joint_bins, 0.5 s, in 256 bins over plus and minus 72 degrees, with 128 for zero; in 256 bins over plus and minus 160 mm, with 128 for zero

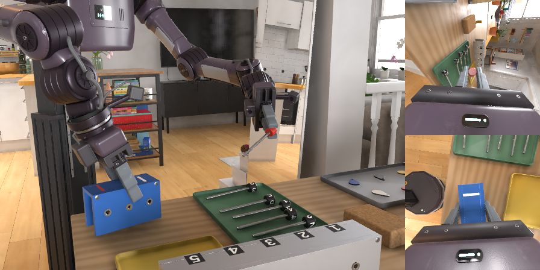R joints 47 66 -58 73 -67 8 -154, 510 -409 75, 17 35 -92, 89 -45 0, 53. L joints 38 7 -37 59 -36 -6 -72, 668 -100 136, 49 -78 -38, 16 -35 92, 19. Torso joints 795. Camera 934 -895 303, -48 85 -21, 88 48 -2

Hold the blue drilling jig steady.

136 119 134 128 124 118 162 99 127 131 130 128 131 136 124 0 128
